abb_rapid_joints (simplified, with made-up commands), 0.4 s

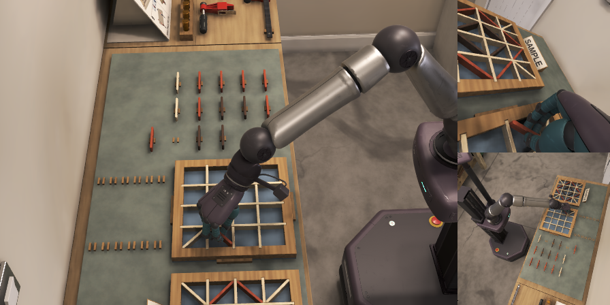R joints -7 42 18 72 4 30 -29, 674 249 51, 6 -1 -100, 75 67 4, 1, tips 15 39 124, 24 54 125, 6 55 125, -10 43 56, -22 41 51. Torso joints 570. Base. Camera 657 1020 1254, -1 -64 -77, -100 3 -2
MoveAbsJ [-6.6,41.6,17.9,72.4,3.7,30.4,-28.9], v10, fine, tool0;
g_MoveTo 1.1;
Set_thumb [15.1,38.6,123.8];
Set_index [24.0,54.1,125.2];
Set_middle [6.5,55.1,124.6];
Set_ring [-9.9,43.2,56.0];
Set_little [-22.0,41.5,50.8];
Set_torso [570.2];
Set_base [0.0,0.0,0.0];

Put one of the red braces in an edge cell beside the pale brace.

MoveAbsJ [-4.5,42.8,20.1,71.7,5.7,31.5,-30.4], v30, fine, tool0;
g_MoveTo 0.0;
Set_thumb [17.0,53.8,117.9];
Set_index [22.0,45.9,121.9];
Set_middle [5.7,47.3,120.7];
Set_ring [-10.0,43.0,55.9];
Set_little [-21.7,41.5,50.7];
Set_base [0.1,0.1,0.0];
